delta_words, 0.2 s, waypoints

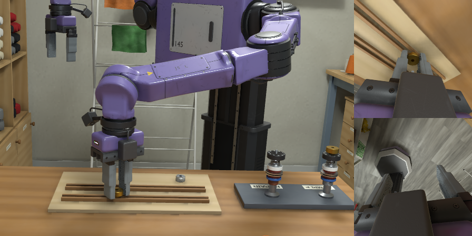R -349 202 1490, 0 100 0, -74 0 68, 94. L -102 390 909, 0 100 0, -79 0 -62, 24. Base. Camera 420, 1 25 97, 100 -5 0

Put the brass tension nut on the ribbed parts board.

R right 0 L right 0 open 24 B500500500
